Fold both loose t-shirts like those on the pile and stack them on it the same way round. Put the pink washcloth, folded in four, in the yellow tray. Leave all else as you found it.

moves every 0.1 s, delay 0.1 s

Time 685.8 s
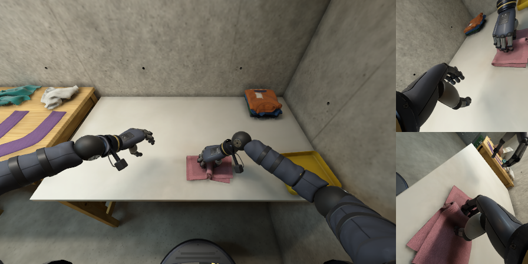C548 R513661342498600509400498501046t515517624i521577626m504578625r487578622l473580610e591609283 L444630346510597523440524424050t515486625i521420626m504421625r488420621l472418609e366571266 E500549

Rt500491500i500509499m500507500r500505500l500505500
Rt500493500
Ri500504500
hold
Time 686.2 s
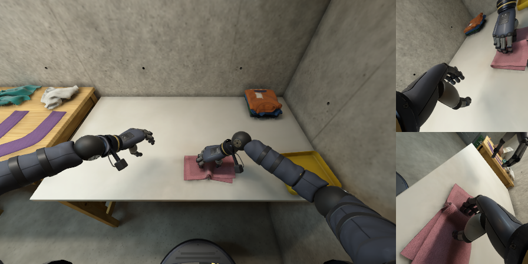C548 R513661342499600509400498501061t515509624i521586625m504585625r487583622l472585610e591609283 L444630346510597523440524424050t515486625i521420626m504421625r488420621l472418609e366571266 E500549

Rt501500500i500500501m500501500r500498500l500498500
Rt501510500i500495500m500498500r500496500l500496500
Rt501519498i500490499m500495499
Rt502528495i500485498m500493499
Rt502521496i500488499m500493499r500497500l500497500
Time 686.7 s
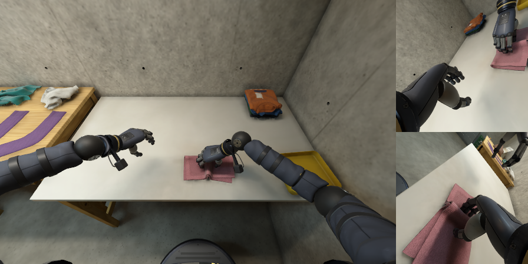C548 R513661342499600509400499501038t515526623i521577624m504581624r487579622l473581610e591609283 L444630346510597523440524424050t515486625i521420626m504421625r488420621l472418609e366571266 E500549

Rt501508499m500494500r500494500l500494500
Rt500498502m500495501r500492500l500492500
Rt499495502i500498501m500496501r500492500l500493500
Rt499495502i500499501r500496500l500497500
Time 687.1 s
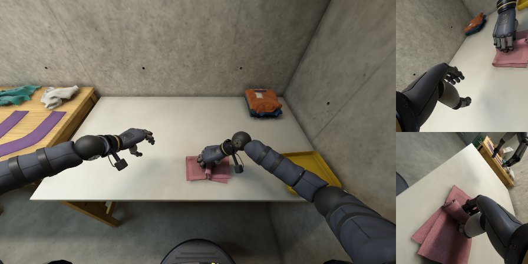C548 R513661342498600509400498501025t516533622i521571624m504574625r487571622l472573610e591609283 L444630346510597523440524424050t515486625i521420626m504421625r488420621l472418609e366571266 E500549

Rt499491501i500502500m500501500r500501500l500502500
Rt499487501i500505500m500503500r500506500l500506500
Rt499487501i500506500r500507500l500506500
Rt500489501i500506501m500503501
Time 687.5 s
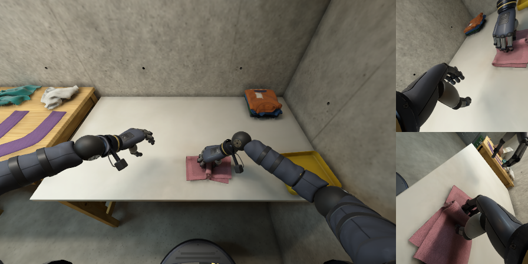C548 R513661342498600509400498501037t515522623i521573625m504575625r487575622l472577610e591609283 L444630346510597523440524424050t515486625i521420626m504421625r488420621l472418609e366571266 E500549

Rt500492501i500505501
Rt501494501
Rt501495501
hold
hold
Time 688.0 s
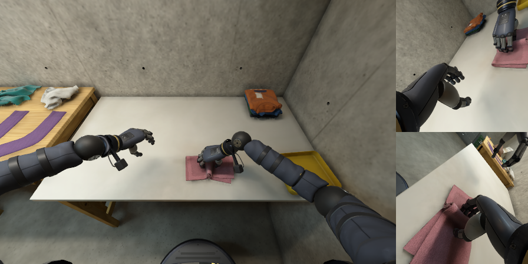C548 R513661342499600509400498501047t515515625i521577625m504577626r487577622l472578610e591609283 L444630346510597523440524424050t515486625i521420626m504421625r488420621l472418609e366571266 E500549

Rt500503500i500497500m500496500r500495500l500498500
Rt500512500i500488500m500488500r500487500l500490500
Rt500513500m500488500
Rt500513500i500488500m500489500r500494500l500490499
Rt501505500i500494500r500495500
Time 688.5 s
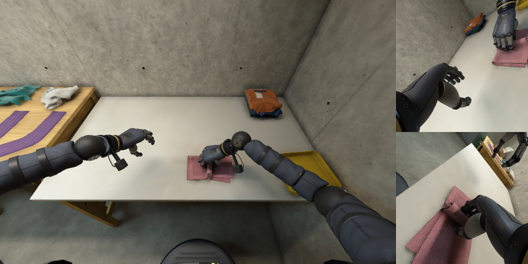C548 R513661342499600509400498501025t514526625i521565626m504565626r487565622l472568609e591609283 L444630346510597523440524424050t515486625i521420626m504421625r488420621l472418609e366571266 E500549

Rt501506500i500496500l500496500
Rt501508498i500496499m500497499r500493500l500494500
Rt502522493i500489496m500493497r500493499l500493500
Rt504530488i499483494m500490496r500494499l500493500
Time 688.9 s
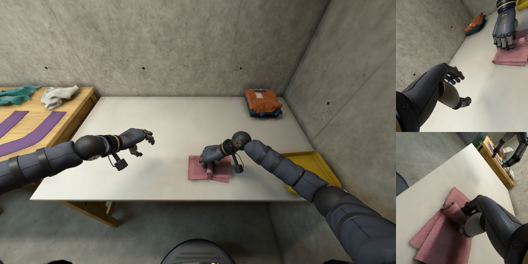C548 R513661342499600509400498501012t515533624i521560625m504560625r487558622l472561609e591609283 L444630346510597523440524424050t515486625i521420626m504421625r488420621l472418609e366571266 E500549

Rt503521492i500488496m500493498
Rt502515495i500491497m501496499
Rt502511496i500493498r500498500
Rt501508498i499494499l501499500
Rt501505499i499496499m500497500r500498500
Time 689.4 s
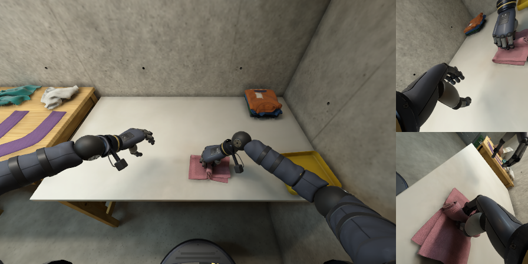C548 R513661342498600509400498501008t515535623i521558625m504558625r487555622l473556609e591609283 L444630346510597523440524424050t515486625i521420626m504421625r488420621l472418609e366571266 E500549

Rt500503499i500497499m500498500l500499500
Rt500503500r500498500l500498500
R501501500t500502500i500498500
Rt500501500
hold
R500502499t500501500
hold
Rt500501500i500499500
